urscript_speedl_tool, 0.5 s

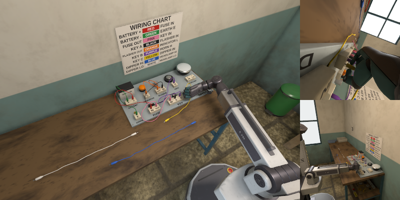R 211 784 739, -77 38 51, -54 2 -84, 1, tips 18 32 104, 18 63 105, 6 33 80, -8 30 72, -18 31 64. Base. Camera 841, -2 76 65, 100 3 0

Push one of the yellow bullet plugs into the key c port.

speedl(in_tool([-0.020, -0.001, -0.009, -0.01, 0.30, 0.03]), a=5)
rq_move(250)
set_thumb([0.000, 0.002, 0.000])
set_index([0.001, -0.002, 0.000])
set_middle([0.000, 0.004, 0.007])
set_ring([-0.001, 0.003, 0.009])
set_little([-0.001, 0.003, 0.009])
set_base([0.000, 0.000, 0.000])
